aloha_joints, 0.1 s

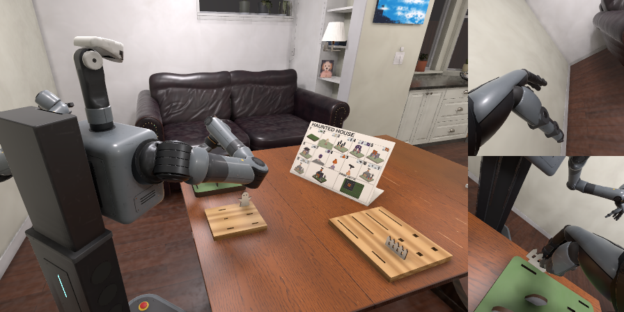R joints 54 39 -46 99 110 -91 -70, 460 -14 109, -8 8 -99, -71 70 12, 0, tips 16 40 123, 24 55 125, 6 54 124, -14 43 56. L joints -37 56 54 117 26 -80 54, 297 740 273, 11 32 -94, -31 -89 -34, 96, tips 17 13 122, 29 -106 123, 6 -107 125, -18 -107 121. Torso joints 586. Base. Camera -397 -650 673, 81 42 -42, 46 -89 1
[-0.641, 0.976, 0.939, 2.037, 0.452, -1.397, 0.936, 1.00, 0.017, 0.013, 0.122, 0.029, -0.106, 0.123, 0.006, -0.107, 0.125, -0.018, -0.107, 0.121, 0.946, 0.689, -0.806, 1.734, 1.914, -1.589, -1.226, 0.00, 0.016, 0.040, 0.123, 0.024, 0.055, 0.125, 0.006, 0.054, 0.124, -0.014, 0.043, 0.056, 0.586, 0.000, 0.000, 0.000]

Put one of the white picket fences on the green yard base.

[-0.642, 0.975, 0.940, 2.038, 0.452, -1.398, 0.936, 1.00, 0.017, 0.013, 0.122, 0.029, -0.106, 0.123, 0.006, -0.107, 0.125, -0.018, -0.107, 0.121, 0.943, 0.651, -0.836, 1.686, 1.891, -1.610, -1.311, 0.00, 0.022, 0.073, 0.106, 0.022, 0.034, 0.115, 0.006, 0.039, 0.115, -0.013, 0.043, 0.057, 0.586, 0.000, 0.000, 0.000]
